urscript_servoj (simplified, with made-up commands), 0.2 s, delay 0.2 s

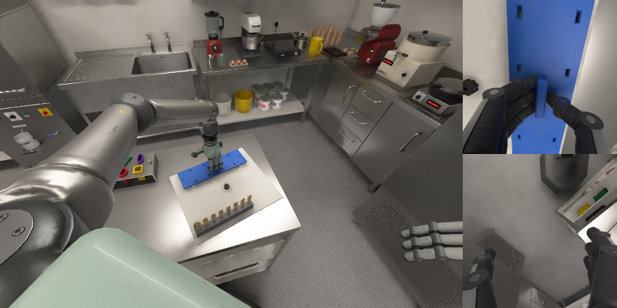R joints -17 129 29 136 -66 30 68, 378 -305 367, 0 0 -100, 0 100 0, 126, tips 0 -75 145, 23 74 147, 0 74 147, -23 74 147. L joints 81 37 -112 59 -64 9 -10, 608 362 50, -3 -2 -100, 58 82 -3, 14, tips 0 18 145, 23 -12 147, 0 -14 147, -23 -13 147. Torso joints 926. Base. Head 25 47. Camera 127 34 752, 61 29 -74, 43 -90 0
right: servoj([-0.2964, 2.2501, 0.5082, 2.3689, -1.1471, 0.5171, 1.1897])
right: rq_move(0)
right: set_thumb([0.000, -0.075, 0.145])
right: set_index([0.023, 0.074, 0.147])
right: set_middle([0.000, 0.074, 0.147])
right: set_ring([-0.023, 0.074, 0.147])
left: servoj([1.4190, 0.6403, -1.9525, 1.0251, -1.1156, 0.1568, -0.1798])
left: rq_move(226)
left: set_thumb([0.000, 0.018, 0.145])
left: set_index([0.023, -0.012, 0.147])
left: set_middle([0.000, -0.014, 0.147])
left: set_ring([-0.023, -0.013, 0.147])
set_torso([0.926])
set_base([0.000, 0.000, 0.0000])
set_head([0.4430, 0.8240])

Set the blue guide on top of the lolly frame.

left: servoj([1.4181, 0.6395, -1.9531, 1.0224, -1.1149, 0.1575, -0.1810])
left: rq_move(245)
left: set_thumb([0.000, 0.008, 0.141])
left: set_index([0.023, -0.005, 0.145])
left: set_middle([0.000, -0.009, 0.145])
left: set_ring([-0.023, -0.007, 0.145])
set_base([0.000, 0.000, -0.0002])
set_head([0.4411, 0.8240])
